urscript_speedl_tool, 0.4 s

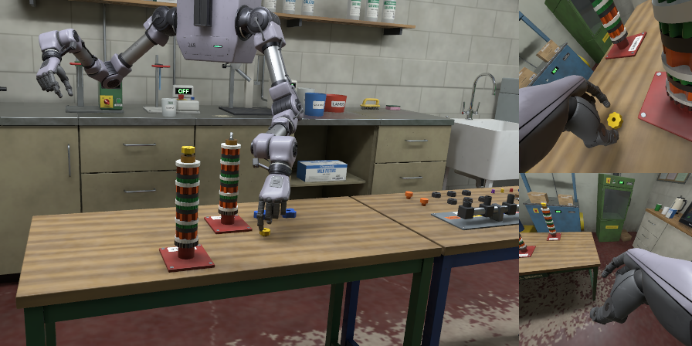R -678 170 1697, 45 89 -4, -18 5 -98, 40, tips 15 9 124, 24 84 126, 5 43 74, -11 40 66, -27 38 59. L 46 456 1270, 0 100 0, 25 0 97, 28, tips 15 -16 125, 23 -76 126, 5 -43 74, -11 -40 66, -27 -38 59. Base. Camera 493, 1 24 97, 100 -6 0

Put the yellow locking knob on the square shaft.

speedl(in_tool([0.000, 0.000, 0.000, 0.00, 0.00, 0.00]), a=5) # right
rq_move(150) # right
set_thumb([0.000, 0.000, 0.000]) # right
set_index([0.000, 0.000, 0.000]) # right
set_middle([0.000, 0.000, 0.000]) # right
set_ring([0.000, 0.000, 0.000]) # right
set_little([0.000, 0.000, 0.000]) # right
speedl(in_tool([0.000, -0.001, 0.041, 0.00, 0.00, 0.00]), a=5) # left
rq_move(207) # left
set_thumb([0.000, -0.016, 0.000]) # left
set_index([-0.003, 0.019, 0.000]) # left
set_middle([0.000, 0.000, 0.000]) # left
set_ring([0.000, 0.000, 0.000]) # left
set_little([0.000, 0.000, 0.000]) # left
set_base([0.000, 0.000, 0.000])
